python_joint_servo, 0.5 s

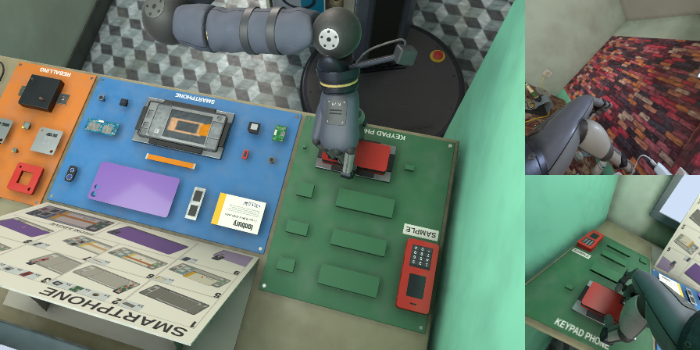R joints 55 53 -61 129 37 -88 90, 495 -173 21, 8 24 -97, 95 -32 0, 30, tips 16 16 107, 16 78 108, 6 44 69, -10 41 61, -21 40 55. L joints 15 14 8 139 1 -51 85, 537 280 286, 89 -45 5, -41 -84 -36, 96, tips 15 12 123, 21 -106 124, 4 -106 125, -13 -107 122, -28 -104 102. Torso joints 611. Camera 822 -257 804, -36 -10 -93, 5 99 -13
right.servo_j([0.956, 0.917, -1.059, 2.258, 0.648, -1.531, 1.568])
right.gripper.move(0.030)
right.move_thumb(0.016, 0.016, 0.107)
right.move_index(0.016, 0.078, 0.108)
right.move_middle(0.006, 0.044, 0.069)
right.move_ring(-0.010, 0.041, 0.061)
right.move_little(-0.021, 0.040, 0.055)
left.servo_j([0.266, 0.239, 0.148, 2.424, 0.011, -0.891, 1.488])
left.gripper.move(0.096)
left.move_thumb(0.015, 0.012, 0.123)
left.move_index(0.021, -0.106, 0.124)
left.move_middle(0.004, -0.106, 0.125)
left.move_ring(-0.013, -0.107, 0.122)
left.move_little(-0.028, -0.104, 0.102)
torso.move(0.611)

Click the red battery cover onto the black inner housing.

right.servo_j([0.984, 0.923, -1.075, 2.260, 0.666, -1.532, 1.577])
right.move_index(0.016, 0.079, 0.108)
right.move_middle(0.006, 0.043, 0.074)
right.move_ring(-0.010, 0.041, 0.065)
right.move_little(-0.021, 0.039, 0.059)
left.servo_j([0.271, 0.241, 0.148, 2.424, 0.012, -0.897, 1.488])
torso.move(0.610)
